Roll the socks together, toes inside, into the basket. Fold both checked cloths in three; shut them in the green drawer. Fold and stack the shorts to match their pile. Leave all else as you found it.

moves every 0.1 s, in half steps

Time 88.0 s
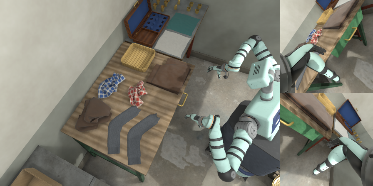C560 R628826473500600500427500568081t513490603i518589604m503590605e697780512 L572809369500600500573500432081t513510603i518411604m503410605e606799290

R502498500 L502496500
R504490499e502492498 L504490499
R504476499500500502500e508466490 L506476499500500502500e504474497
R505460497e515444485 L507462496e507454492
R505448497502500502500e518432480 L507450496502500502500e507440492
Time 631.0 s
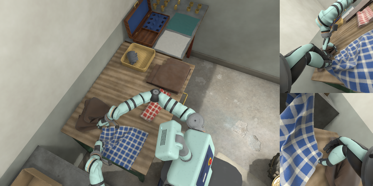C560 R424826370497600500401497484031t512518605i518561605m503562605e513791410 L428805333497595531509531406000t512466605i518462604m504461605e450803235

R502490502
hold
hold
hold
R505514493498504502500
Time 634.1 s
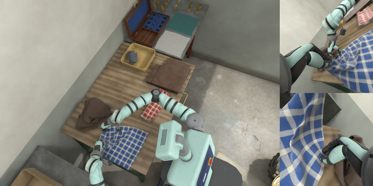C560 R427835369495600500401495489011t512526604i518551606m503549606e514795412 L428805333497595531509531406000t512466605i518462604m504461605e450803235

R509504502t501503501i500494500m500494500
R508504500t500503501i500494500m500494500
R508504500t500504500i500494499m500494499
R509504502t501505500i500493499m500493499
Rt501506500i500493498m500493499
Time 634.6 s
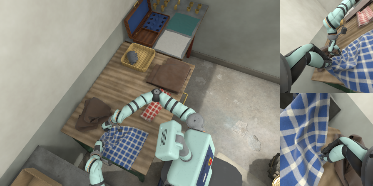C560 R428835369495600500401495489001t512531605i518545606m503544606e515795413 L428805333497595531509531406000t512466605i518462604m504461605e450803235

Rt500505500m500498499
R504506501t501513496i498491497m501494497
Rt503525488i497483492m502489494
Rt505535480i496476487m502485492
Rt505536480i497476487
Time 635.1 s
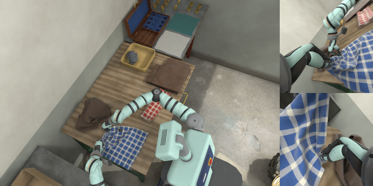C560 R428835369495600500401495489000t513532605i518542605m502541606e516795413 L428805333497595531509531406000t512466605i518462604m504461605e450803235

hold
hold
R505502503m502486492
R507498505500502502500
R511488506498504502500m502486492
R514480507498504502500
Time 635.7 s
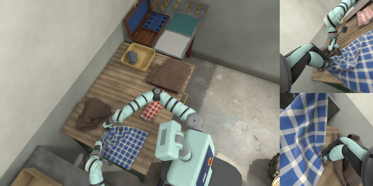C560 R429834370494600499401494490000t513531605i518541605m504541606e517795414 L428806333497595531509531406000t512466605i518462604m504461605e450803235

R516474507500504502500
R516472507500504502500
R513476505498504500500
R509480506500504500500
R507488503
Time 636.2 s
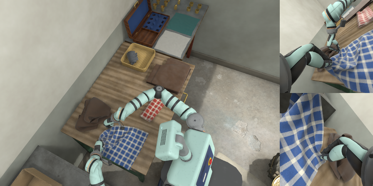C560 R432828371493600500400493494000t513531605i518541605m503540606e519791417 L428805333497595531509531406000t512466605i518462604m504461605e450803235

R504494501
hold
hold
R504496501
R509486504498502502500 L504492499
R516474509499502504500 L504486499
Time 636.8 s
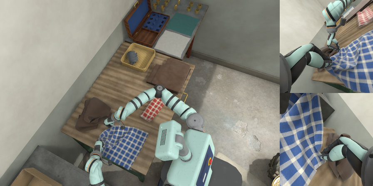C560 R433826372492600499400492495000t513531605i518541605m503540606e520790417 L428805333497595531509531406000t512466605i518462604m504461605e450803235

R521462514499502506500 L504478501500498500500
R526454519500504508500 L506474501
R531446522500504508500 L506470501500498502500
R533442522500504508500 L506466501
R533440520500504508500 L506464501502498500500
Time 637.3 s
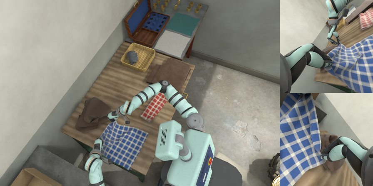C560 R440812378484599499401484499000t513531605i518541605m503540606e528785424 L429797333496595532511532406000t512466605i518462604m504461605e449799236

R531440520500504508500 L504464501502498500500
R530440518500506508500 L504464501
R530440516502506508500 L506464501502498502500
R530440516502504510500 L506462501502496502500
R530438516500502510500 L506460501502496502500
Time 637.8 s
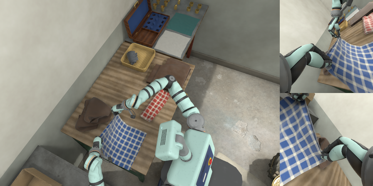C560 R448796382474597501403474503000t513533605i518541605m503539605e537778428 L430788334495594533513534407000t512466605i518462604m504461606e448794238

R530438518500504508500 L507458503502496502500
R530438516502504508500 L507456505504494501500
R530438516502504508500 L507456505
R530438516502504508500 L507456503502494502500
R528442515502504508500 L505456503502494502500
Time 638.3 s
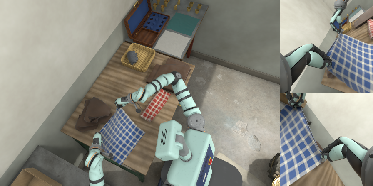C560 R455779386466594501406466506000t514534605i519543606m503539605e545771430 L432777336494593535516536408000t512466605i518462604m504459606e448788241

R525446513502504508500 L505458503504496501500
R519456510501502506500i496475486 L504466501
R514468509501502504500 L502476500502496500500
R508482509 L500486498
hold
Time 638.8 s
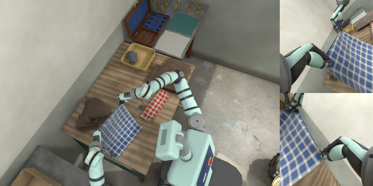C560 R458770388462592502408462508000t515534605i519543606m504537604e549768430 L433771337494593537517537409000t511466605i518462604m504459607e448784243

hold
L497496495
R503498504 L499494494
R506484501502500500500e504490497 L501482494500498502500e504490499
R508466500502500502500m500496498e505476495 L503466493e509470496
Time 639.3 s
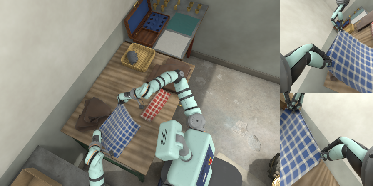C560 R459768388462592503408462508000t517537604i519547607m504530600e549766430 L433768337493593537517537409000t511466605i518462604m504459607e448783243

R510452500e505468493 L506450491e516456497
R508446500m500499499e504460489 L504442491502496502500e518450498
R504444501e505454487 L501440494e518444500
R501458504e504464491 L497456496e516454501
R499466506e504466491 L493464497e515460501
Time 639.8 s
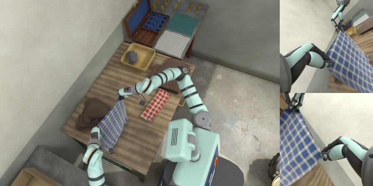C560 R460754387461592503408461508000t517537604i519547607m504529600e551754427 L434754337492592538517539409000t511466605i518462604m504459607e453768242

R499464506e504464491 L493462497500498500500e515458501
R499464504e504466491 L495464497e515460501
R501462504e504466491 L497462496e515460503
R501464504e502466489 L495460497e513460505
R497472507e500472492 L493470497e511466506
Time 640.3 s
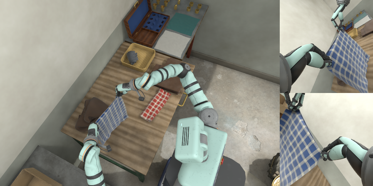C560 R459743387461592503408461508000t517537604i519547607m504529600e553743424 L434743337492592538517538409000t511466605i518462604m504459607e457755243

R495486507e501482494 L491486498500498498500e511476502
R495500507500500498500e497496496 L491498498e506490501
R499506506 Le500502502
hold
hold
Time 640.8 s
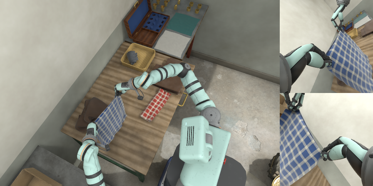C560 R458744388462592502408462508000t517537604i519547607m504529600e553741423 L433744337493593537517538409000t511466605i518462604m504459607e459752243

hold
hold
hold
hold
hold
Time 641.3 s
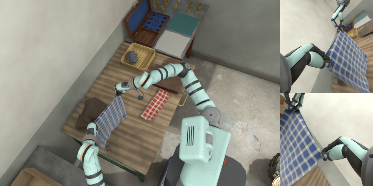C560 R458743388462592502408462508000t517537604i519547607m504529600e554741423 L433743337493593537517538409000t511466605i518462604m504459607e459752243

hold
hold
hold
hold
hold
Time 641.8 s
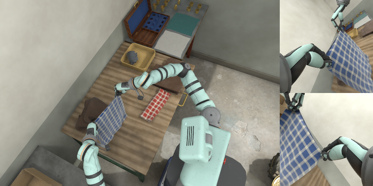C560 R458743388462592502408462508000t517537604i519547607m504529600e554741423 L433743337493593537517538409000t511466605i518462604m504459607e459752243

hold
hold
hold
hold
hold
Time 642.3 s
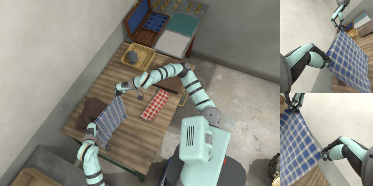C560 R458743388462592502408462508000t517537604i519547607m504529600e554741423 L433743337493593537517538409000t511466605i518462604m504459607e459752243

hold
hold
hold
hold
hold
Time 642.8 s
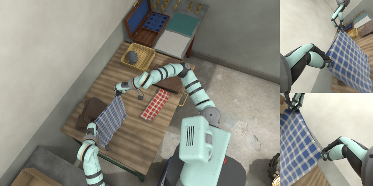C560 R458743388462592502408462508000t517537604i519547607m504529600e554741423 L433743337493593537517538409000t511466605i518462604m504459607e459752243

hold
hold
hold
hold
hold
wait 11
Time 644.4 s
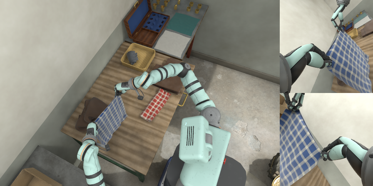C560 R458743388462592502408462508000t517537604i519547607m504529600e554741423 L433743337493593537517538409000t511466605i518462604m504459607e459752243

R489496504502502500500 L491496506500494502500
R473496508502502502500 L479494517502492502500
R460498515503500504500 L467496525506490501500
R450500523503500505500 L455498530507490503500
R437506532504504507500 L442504533507490503500
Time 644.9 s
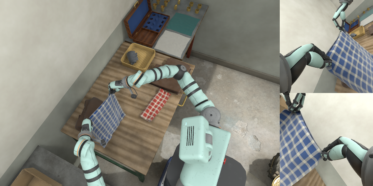C560 R448743392459591504409459508000t517537604i519546607m504529600e548742421 L424743344490591540522541412000t511466605i518462604m504459606e458752249

R432514535502504510500 L434512534509490502500
R443522530502504510500 L441522529509490504500
R461530520502504508500 L461528518507492505500
R495540503 L492540502
R522552489502502500500 L520550488500502500500
